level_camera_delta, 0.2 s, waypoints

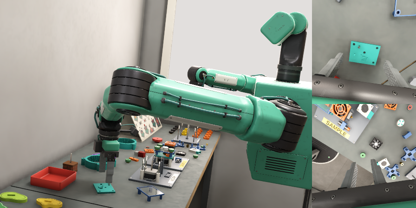R 195 323 1696, 0 100 -1, -51 1 86, 30. L -121 442 1230, 0 100 -1, 35 0 -94, 90. Base. Camera 493, 2 15 99, 99 -10 0

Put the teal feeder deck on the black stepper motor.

R526500559501515499500 L500500500 B500500500
